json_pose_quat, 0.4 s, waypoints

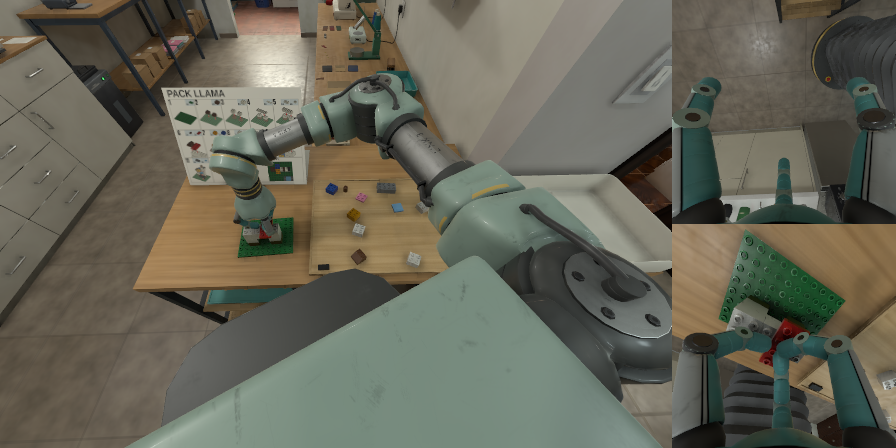R 477 -12 916, 0 0 -100, -36 -93 0, 7, tips 0 -24 130, 5 -2 129, -6 0 128. L 290 449 1167, 0 0 -100, 0 -100 0, 142, tips 0 82 147, 71 -41 147, -71 -41 147. Base. Head -27 56. Camera 86 -31 1437, 50 -25 -83, -45 -89 0
{"right": {"position": [0.477, -0.012, 0.916], "rotation": [0.001, -0.983, 0.184, -0.002], "gripper": 0.007, "thumb": [0.000, -0.024, 0.130], "index": [0.005, -0.002, 0.129], "middle": [-0.006, 0.000, 0.128]}, "left": {"position": [0.290, 0.449, 1.167], "rotation": [0.001, 1.000, 0.000, -0.001], "gripper": 0.142, "thumb": [0.000, 0.082, 0.147], "index": [0.071, -0.041, 0.147], "middle": [-0.071, -0.041, 0.147]}, "base": [0.000, 0.000, 0.000], "head": [-0.468, 0.978]}

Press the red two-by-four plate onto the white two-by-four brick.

{"right": {"position": [0.477, -0.011, 0.928], "rotation": [0.001, -0.983, 0.183, 0.001], "gripper": 0.010, "thumb": [0.000, -0.030, 0.133], "index": [0.005, 0.002, 0.133], "middle": [-0.006, 0.002, 0.133]}, "left": {"position": [0.292, 0.450, 1.166]}}
